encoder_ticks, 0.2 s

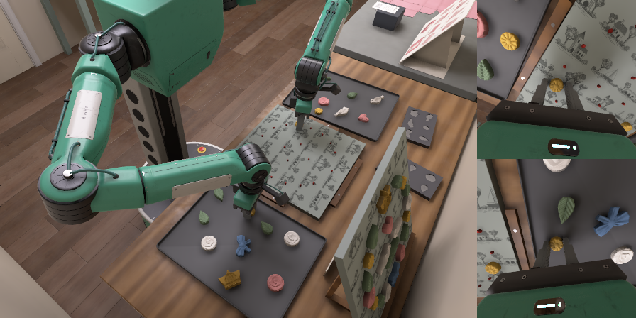R joints 88 52 -102 111 -96 78 -129, 536 -255 18, 0 0 -100, 14 -99 0, 27. L joints 100 34 -115 116 89 -69 105, 488 121 29, 0 0 -100, 41 -91 0, 37. Torso joints 612. Base. Camera 779 -651 810, -37 52 -77, 82 58 0
3047,2644,891,3309,951,2932,582,27,3181,2437,743,3370,3055,1262,3239,37,612,0,0,2048

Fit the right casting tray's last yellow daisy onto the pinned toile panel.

3049,2644,893,3309,952,2934,582,0,3183,2437,744,3372,3056,1261,3240,42,612,0,0,2048
